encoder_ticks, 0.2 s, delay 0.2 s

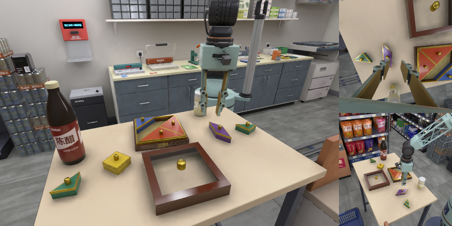R joints -9 17 118 -1 45 -12, 621 86 117, 0 -2 -100, 37 -93 2, 42. Torso joints 158. Base. Camera 1292 192 425, -83 -35 -44, -39 92 -1
1947,2241,3389,2031,2564,1916,42,158,0,0,2048

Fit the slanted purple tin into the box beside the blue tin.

1913,2256,3406,2053,2533,1935,42,158,0,0,2048
